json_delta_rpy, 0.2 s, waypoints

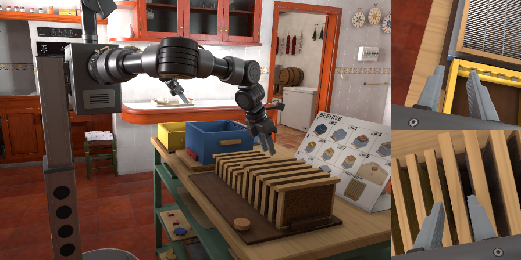R 531 -607 182, 42 -5 -91, -12 -99 0, 31. L 630 267 236, 61 -8 -79, -13 -99 0, 30. Base. Camera -128 -1323 470, 45 86 -23, 89 -46 1

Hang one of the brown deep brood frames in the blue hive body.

{"right": {"position": {"x": 1.4, "y": -1.7, "z": -10.3}, "rotation": {"roll": -0.1, "pitch": -0.3, "yaw": -0.1}}, "left": {"position": {"x": 0.0, "y": 1.0, "z": -0.6}, "rotation": {"roll": 0.3, "pitch": -0.1, "yaw": -0.7}}, "base": {"forward": 0.0, "left": 0.0, "turn_left": -0.1}}
